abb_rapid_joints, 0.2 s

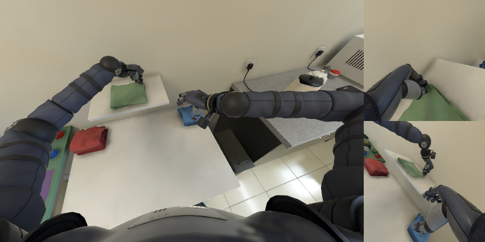R joints 86 51 -94 133 35 -49 62, 470 -50 372, 26 22 -94, 72 61 34, 72, tips 15 3 124, 21 91 126, 4 90 125, -12 91 122, -28 92 108. L joints 68 36 -61 80 47 -57 30, 722 187 352, 22 -5 -97, -95 21 -22, 0, tips 13 -43 124, 21 -50 126, 4 -49 125, -12 -47 122, -27 -49 109. Torso joints 839. Base. Camera 124 -5 762, 60 -4 -80, -7 -100 0
T_ROB_R: MoveAbsJ [85.9,51.5,-94.1,133.0,35.3,-48.6,61.9], vmax, fine, tool0;
T_ROB_R: g_MoveTo 72.3;
T_ROB_R: Set_thumb [15.1,3.1,124.4];
T_ROB_R: Set_index [21.2,90.5,125.5];
T_ROB_R: Set_middle [4.3,90.3,125.4];
T_ROB_R: Set_ring [-12.3,90.8,122.1];
T_ROB_R: Set_little [-27.6,91.9,108.3];
T_ROB_L: MoveAbsJ [67.8,36.1,-61.0,80.4,46.8,-56.5,29.7], vmax, fine, tool0;
T_ROB_L: g_MoveTo 0.0;
T_ROB_L: Set_thumb [13.1,-43.1,124.2];
T_ROB_L: Set_index [20.9,-50.1,125.6];
T_ROB_L: Set_middle [4.3,-48.8,124.7];
T_ROB_L: Set_ring [-12.2,-47.2,121.6];
T_ROB_L: Set_little [-27.2,-49.1,109.0];
Set_torso [839.1];
Set_base [0.0,0.0,0.0];

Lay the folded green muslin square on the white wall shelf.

T_ROB_R: g_MoveTo 72.8;
T_ROB_R: Set_thumb [15.3,2.4,124.2];
T_ROB_R: Set_index [21.1,90.3,125.4];
T_ROB_R: Set_middle [4.4,90.5,125.5];
T_ROB_R: Set_ring [-12.3,90.2,122.0];
T_ROB_R: Set_little [-27.7,92.9,108.2];
T_ROB_L: MoveAbsJ [67.5,35.7,-61.0,80.3,44.6,-55.9,31.2], vmax, fine, tool0;
T_ROB_L: g_MoveTo 0.2;
T_ROB_L: Set_thumb [16.0,-54.9,120.3];
T_ROB_L: Set_index [20.5,-42.3,122.9];
T_ROB_L: Set_middle [4.5,-46.8,123.6];
T_ROB_L: Set_little [-27.1,-49.0,109.0];
